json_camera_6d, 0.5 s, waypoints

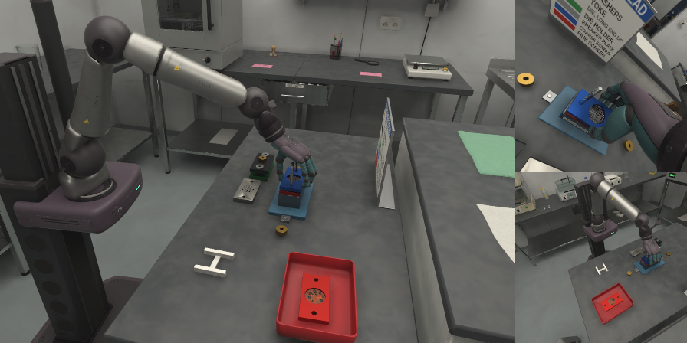R 100 17 991, -2 87 49, 98 12 -17, 50, tips 16 13 124, 21 78 126, 4 78 125, -13 77 122, -28 88 110. Base. Camera 573, 1 -87 -49
{"arm": {"position": [0.100, 0.017, 0.991], "rotation": [0.205, -0.481, 0.853, 0.979, 0.118, -0.169], "gripper": 0.050, "thumb": [0.016, 0.013, 0.124], "index": [0.021, 0.078, 0.126], "middle": [0.004, 0.078, 0.125], "ring": [-0.013, 0.077, 0.122], "little": [-0.028, 0.088, 0.110]}, "base": [0.000, 0.000, 0.000]}

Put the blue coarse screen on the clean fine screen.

{"arm": {"position": [0.100, 0.020, 0.992], "rotation": [0.205, -0.481, 0.853, 0.979, 0.117, -0.170], "gripper": 0.065, "thumb": [0.015, 0.005, 0.124], "index": [0.021, 0.087, 0.126], "middle": [0.004, 0.086, 0.125], "ring": [-0.013, 0.086, 0.122], "little": [-0.028, 0.094, 0.108]}, "base": [0.000, 0.000, 0.000]}
